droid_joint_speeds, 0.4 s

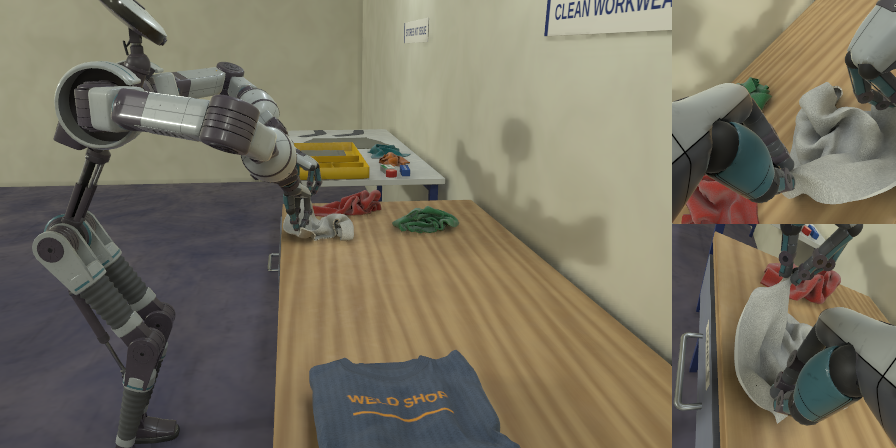R joints 114 42 -116 120 50 -33 40, 590 5 861, 1 4 -100, 53 84 4, 0, tips 19 46 154, 30 56 152, 6 62 154. L joints 125 61 -123 128 37 -45 69, 625 181 922, 8 -2 -100, -92 39 -8, 0, tips 18 -44 154, 25 -64 155, 5 -63 153. Torso joints 467. Base. Camera 588 -1849 1417, 7 96 -29, 100 -7 0

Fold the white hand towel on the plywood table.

[0.05, 0.11, 0.10, 0.11, -0.09, -0.15, 0.24, 1.00, 0.000, 0.000, 0.000, 0.000, 0.000, 0.000, 0.000, 0.000, 0.000, 0.00, 0.00, 0.00, 0.00, 0.00, 0.00, 0.00, 1.00, 0.000, 0.000, 0.000, 0.000, 0.000, 0.000, 0.000, 0.000, 0.000, 0.001, 0.000, 0.000, 0.000]
